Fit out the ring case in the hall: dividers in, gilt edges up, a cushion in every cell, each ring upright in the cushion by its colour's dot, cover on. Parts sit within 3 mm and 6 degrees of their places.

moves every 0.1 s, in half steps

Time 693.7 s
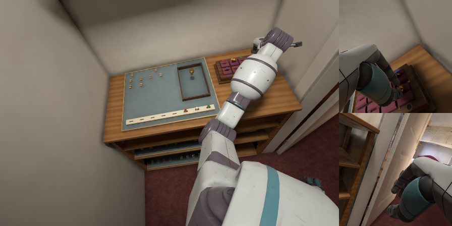C556 R612745289518582554557447562030t521533654i530583655m506583654e620680138 L582679437497600509507509401000t521457653i524430655m509445579e514665324

hold
hold
hold
L500500500502500499500
L499500498504500498500
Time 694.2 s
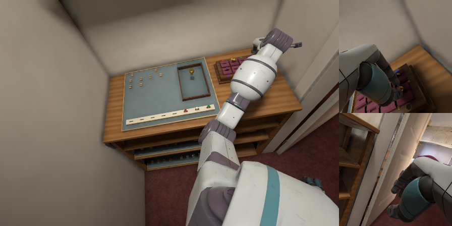C556 R612745289518582554557447562030t521533654i530583655m506583654e620680138 L582679437497599510507510401000t521457653i524430655m509445579e513666324

L499502498504502498500
L499502498504502500500
L499502498506500499500
L498504496505500498500
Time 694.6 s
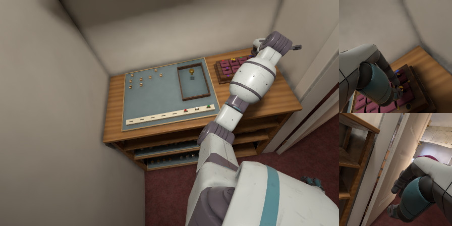C556 R612745289518582554557447562030t521533654i530583655m506583654e620680138 L582679437498599514507514401000t521457653i524430655m509445579e512667322

L498506496
L499508498
L500508500
L500510500
